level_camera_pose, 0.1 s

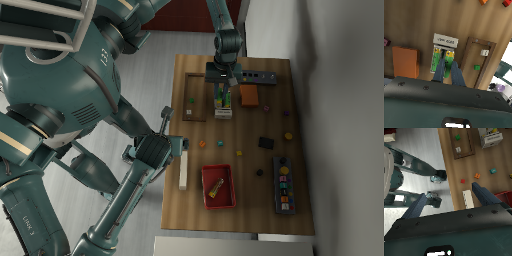R -67 719 310, 3 87 50, 100 -1 -5, 110. L 108 785 510, -1 98 -21, -100 0 5, 17. Base. Camera 841, 1 90 44, 100 -2 0
R483680328503587550600499495110 L527696377499598479400500505017 B500500500

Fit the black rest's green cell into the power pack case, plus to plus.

R483680327 L527697378500598479400500504000
